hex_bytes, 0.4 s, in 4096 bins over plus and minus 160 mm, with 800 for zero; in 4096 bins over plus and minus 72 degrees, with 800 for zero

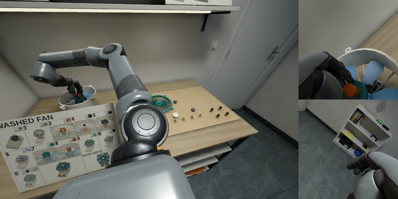R 438 286 -252, -1 100 0, 97 1 25, 96, tips 17 -13 122, 29 106 123, 6 107 125, -18 107 121. L -457 384 515, 2 100 0, 11 0 -99, 24, tips 18 -25 124, 25 -65 124, 6 -66 124, -13 -40 65. Base. Head 76 40. Camera 552, 0 64 77, 100 0 0

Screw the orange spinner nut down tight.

80080080080080080000080080080080080080080080080080080080080180E7FB7F37FBBA8C0B7FF8C782E8007BF8178007B88187FF7FF7FB800800800800800
